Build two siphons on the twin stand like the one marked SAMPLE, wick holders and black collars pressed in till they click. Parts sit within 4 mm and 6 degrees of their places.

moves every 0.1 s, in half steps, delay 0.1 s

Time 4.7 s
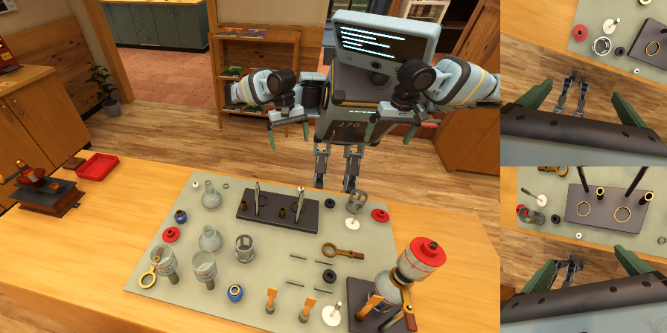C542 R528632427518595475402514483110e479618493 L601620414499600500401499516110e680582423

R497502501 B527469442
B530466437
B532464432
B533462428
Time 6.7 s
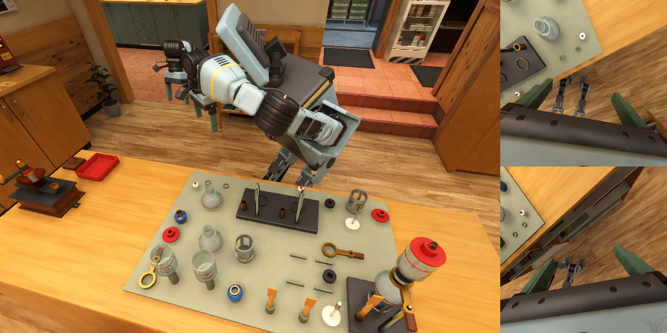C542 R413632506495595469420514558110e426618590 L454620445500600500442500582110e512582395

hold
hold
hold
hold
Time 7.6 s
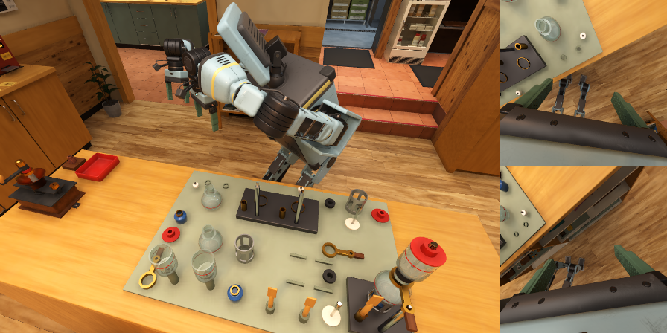C542 R413630506495595469420514558110e426618589 L455618445500600501442499582110e512583395

R500446500e490480480 L502446501e487486505
R500448500e492478480 L502448501e489480508
R500454500e495474487 L500454500e494474508
R500460500e498472490 L500462500e497474507
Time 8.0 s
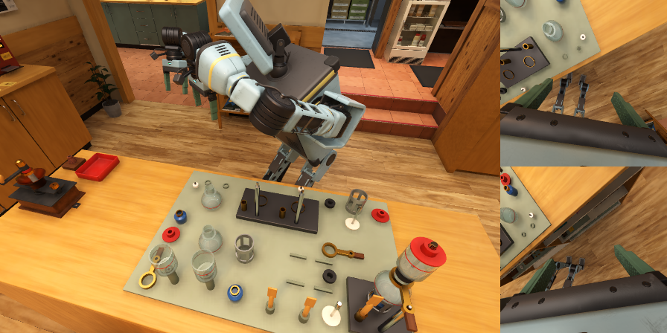C542 R413619506494595469420514558110e423614585 L456607445499600500442499582110e509581395

R502464501e500476491 L500464500e497474507
R502460501e500474491 L500460500e498470508
R500462500e502470492 L500460500e500470509
R498470499e502476492 L500470500e498478508
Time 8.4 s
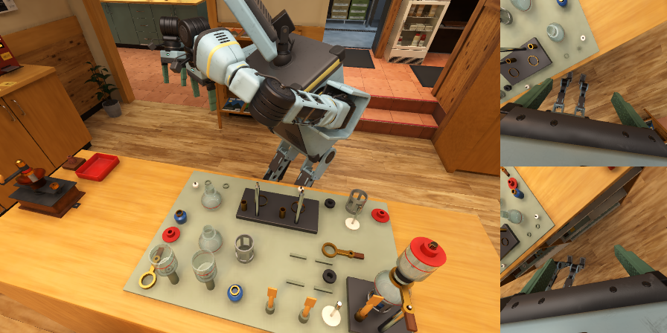C542 R413611506494595469420514558110e423608583 L455599445499600500442499582110e509575397

R498480499501500498500e503484490 L498480499e499484506
R498492499e505492494 L496492498501500498500e498492504
R498502499503500499500 L496502498e497502501
L498506499
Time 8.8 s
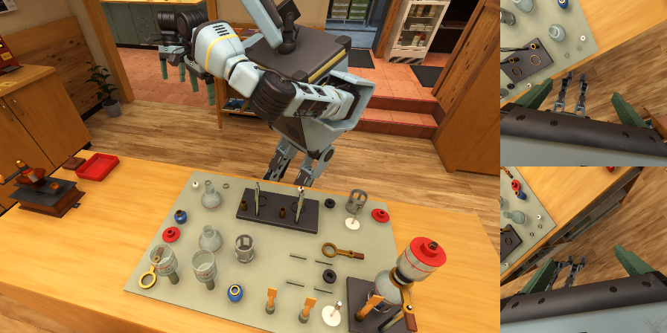C542 R413607506494595469420514558110e424604582 L455595445500600501442499582110e509571398

R500502500
hold
L502496501500500500460
L504490491500498500460e507490495
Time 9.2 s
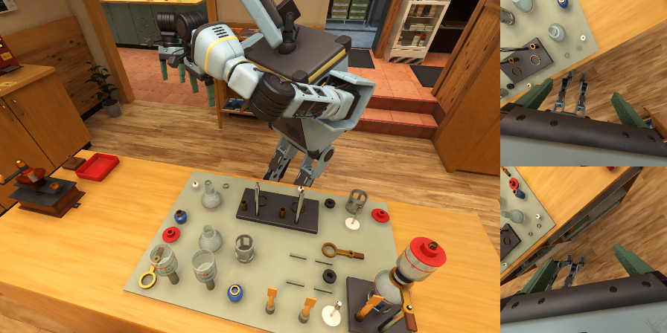C542 R413607506495595470420514558110e424605581 L455595445500600501442499582110e509572398

L510480480499496502460e524474487
L522482459499486502460e543460472
L533496440499476502460e562462454
L539504428498468504463e575458450
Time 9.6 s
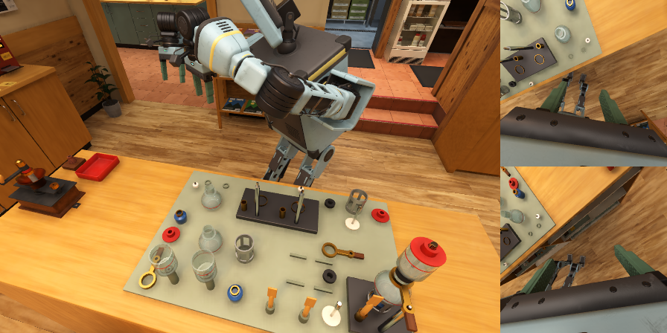C542 R413607506495595470420514558110e424605581 L457593440499600500438499579061e513567394

L539518423496464503500e579466451
L539518423496464503500e574484452
L541522424497464501500
L542524422497464501500
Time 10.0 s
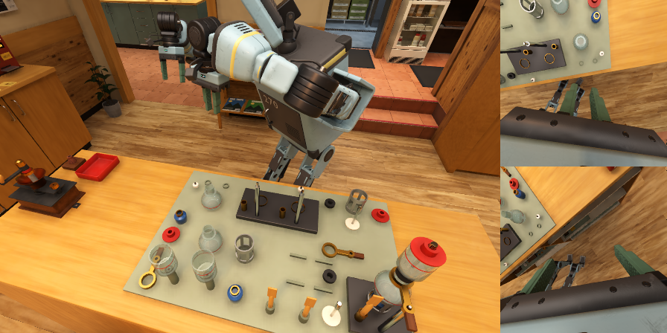C542 R413607506495595470420514558110e424605581 L465596424497600498421499561024e529561384

L541526420497464501500
L540524422496464503500
L541524424496464500500
L541524424496464500500e560510473
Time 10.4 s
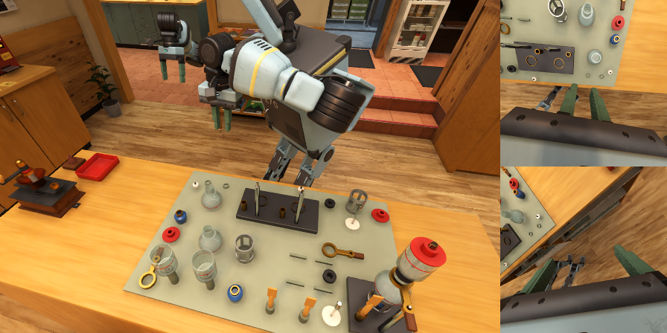C542 R413607506495595470420514558110e424605581 L475602405497600495406499534024e542565374

L542524422496464500500
L542524422496464500500
L542524422496464500500
L542524422496464500500
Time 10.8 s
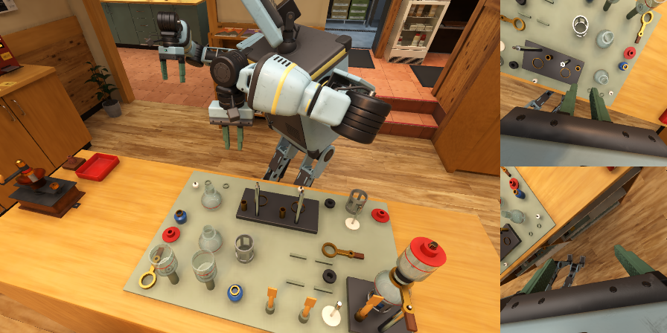C542 R413607506495595470420514558110e424605581 L484607388499600491400499508024e554569368

L542524422496464500500
L543524425496464498500
L541524424496464498500e545518490
L541524424496464498500e541514493
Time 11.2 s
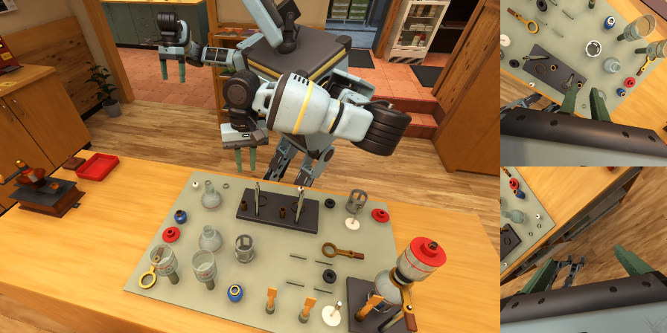C542 R413607506495595470420514558110e424605581 L491612374501599489401499484024e565574364

L541524424495464497500e538516494
L544524423495464497500e536516495
L543526425496464498500
L543524425496464498500
